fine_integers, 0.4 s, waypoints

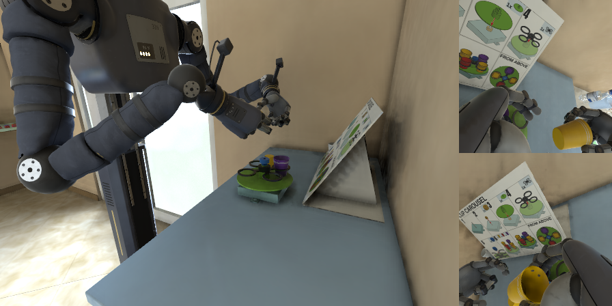R 416 47 242, -17 93 -31, 89 1 -46, 40, tips 15 20 124, 24 75 125, 6 75 125, -10 42 56, -22 42 51. L 417 154 239, -18 -95 -26, -88 3 48, 55, tips 15 -12 124, 24 -82 126, 6 -82 125, -10 -40 66, -22 -39 60. Base. Camera 634 -495 336, -46 83 -30, 88 47 -4
41597,4721,24154,-15690,-11304,-5997,4027,1513,1974,12399,2368,7536,12504,644,7467,12484,-1046,4204,5618,-2184,4172,5094,41708,15358,23899,15285,-10888,6085,5516,1543,-1167,12450,2416,-8175,12551,644,-8190,12533,-988,-4008,6583,-2152,-3890,5968,0,0,0

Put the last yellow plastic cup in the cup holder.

40516,7853,22802,-16214,-15973,-4731,2535,1609,3082,12200,2260,6797,12393,644,7051,12380,-1069,4227,5596,-2112,4092,5149,40700,18911,21899,15629,-15575,4986,5535,1547,-1154,12449,2414,-8194,12551,640,-8208,12536,-992,-3995,6578,-2164,-3885,5941,-2,3,5
